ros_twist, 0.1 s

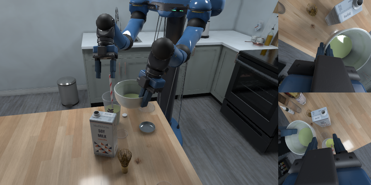R 773 59 303, 42 29 -86, 36 -92 -14, 54. L 776 249 240, 19 -19 -96, -30 -94 13, 10. Camera 1295 541 643, -74 -44 -51, -53 85 3

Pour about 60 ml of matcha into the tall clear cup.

right_twist: {linear: {x: 0.001, y: 0.105, z: 0.034}, angular: {x: 0.04, y: -0.10, z: 0.08}}
right_gripper: {position: 0.050}
left_twist: {linear: {x: 0.005, y: -0.040, z: 0.006}, angular: {x: -0.03, y: 0.02, z: -0.11}}
left_gripper: {position: 0.000}
